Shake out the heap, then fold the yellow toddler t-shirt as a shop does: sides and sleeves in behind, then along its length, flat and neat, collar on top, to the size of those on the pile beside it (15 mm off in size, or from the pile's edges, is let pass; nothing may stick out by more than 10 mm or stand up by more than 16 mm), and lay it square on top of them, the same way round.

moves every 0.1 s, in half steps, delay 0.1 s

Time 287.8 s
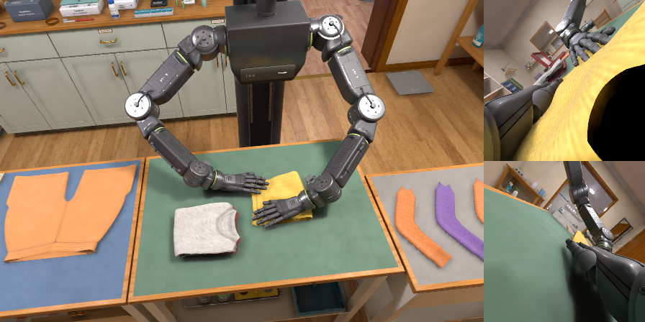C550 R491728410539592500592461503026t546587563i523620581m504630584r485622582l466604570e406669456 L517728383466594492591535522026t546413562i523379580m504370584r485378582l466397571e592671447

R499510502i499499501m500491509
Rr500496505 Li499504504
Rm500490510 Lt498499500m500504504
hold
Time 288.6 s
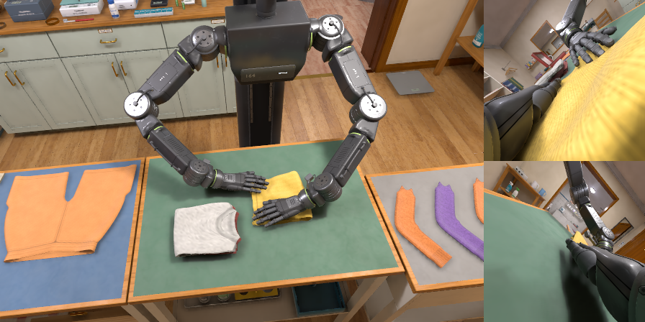C550 R491726410537593501593463503024t546587563i522621581m503626589r485619585l466604570e406668456 L517725382467594492591534523021t543411562i522382583m504374588r485379582l466397571e592670447

R503432502501500510500i501501499r500501499 L504428505502502492500t503501501i500498499m500498498
R509432505500500512500i501501498m500504496r500502497e494454483 L511430504503500490500t504501501i501498498m500498497
R519434504500500512500m500507494r500502497 L522432505504500489500i501498498m500498498
R526436503499500513500m500507493r500503496 L532434504502500488500
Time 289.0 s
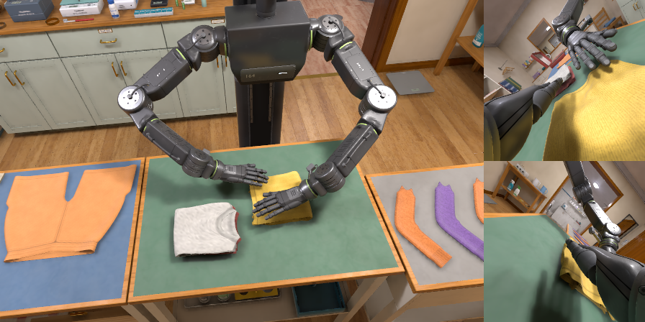C550 R491714410531595501595469502022t546587563i523621582m504622592r485619585l466604570e403661455 L518713383472596493593529522023t546413563i522381583m503372586r485379582l466397571e597660444

R533436502499500513500i500501499m500504495 L543438505502500488500t499500500i500499499
R539436504499500513500i500502498m500502497 L551440508503500486500t501500500
R534448505500500512500i500501498 L546452507t501500500
Ri500501498 L528470507
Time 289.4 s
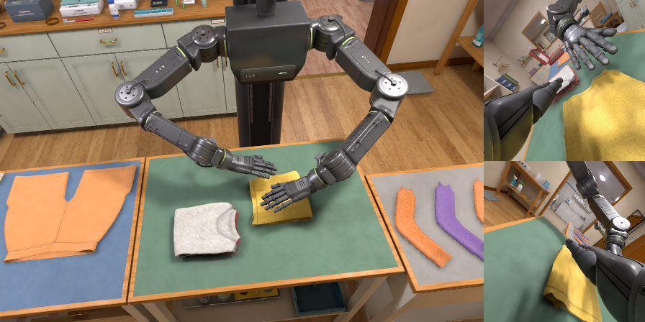C550 R497703410524597501597476502025t546587563i523621581m504628586r485622582l466604570e404654450 L525703383480598494595521523025t547413563i523380582m503371586r485379582l466397571e602650445

R508488502
Ri500501499 L501496503501500498500t501500500m500500499
Ri500502498
Ri500501498
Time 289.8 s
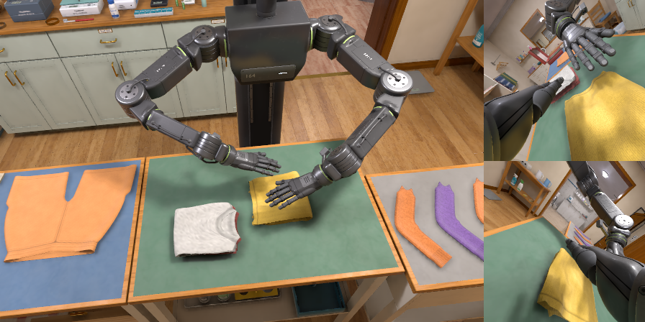C550 R498701410522598501598478502024t546587563i522620583m504628586r485622582l466604570e406652448 L528700384481598495595519523025t548413563i523380582m503371586r485379582l466397571e605648445

Ri500502498 Lt499500500
Ri500500499
Lt498499500
Ri500499501 L499500502m500500501
Le497498498
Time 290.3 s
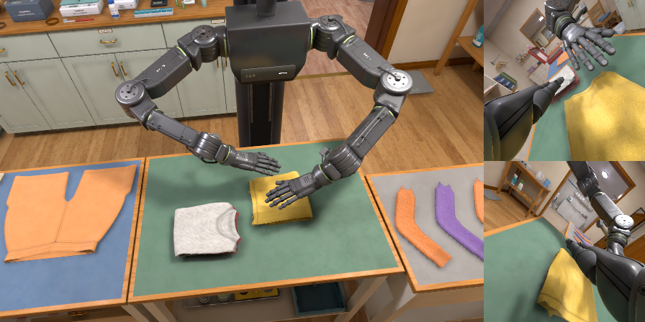C550 R498701410522598501598478502025t546587563i523620581m504628586r485622582l466604570e406652448 L528700384481598495595519523025t548413563i523380582m503371585r485379582l466397571e605647445

Lt499500500
Lt501500500
R501498503 Lt501500500
Lm500500499
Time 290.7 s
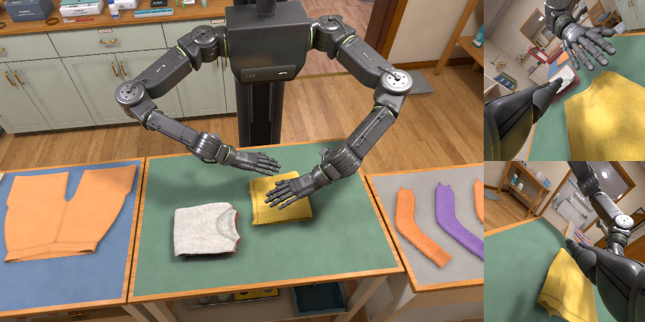C550 R498701410522598501598478502025t546587563i522620582m504628586r485622582l466604570e406652448 L528701384481598495595519523025t547413562i523380582m503371586r485379582l466397571e605647445

hold
Lt507506503i498504504m500504504r500501501
Lt519527517i495513513m499534519r501521515l501507507
Lt512552532i492523518m500575509r503559516l505536517
